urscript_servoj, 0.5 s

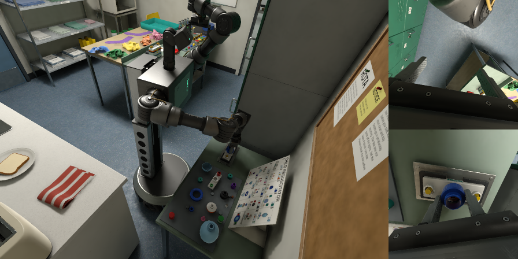R joints 81 -8 -104 70 -75 -4 155, 497 43 804, 0 0 -100, -24 97 0, 48. L joints 140 -11 16 126 83 81 -161, 75 380 1361, -6 14 -99, -99 -12 4, 110. Torso joints 728. Base. Camera 484 -893 1807, -19 69 -69, 93 35 9
servoj([1.4179, -0.1483, -1.8092, 1.2273, -1.3166, -0.0726, 2.7096]) # right
rq_move(143) # right
servoj([2.4443, -0.1886, 0.2783, 2.2054, 1.4435, 1.4134, -2.8146]) # left
rq_move(0) # left
set_torso([0.728])
set_base([0.000, 0.000, 0.0000])

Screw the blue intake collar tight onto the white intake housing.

rq_move(111) # right
servoj([2.4445, -0.1892, 0.2788, 2.2051, 1.4440, 1.4136, -2.8136]) # left
set_base([0.000, 0.000, 0.0003])
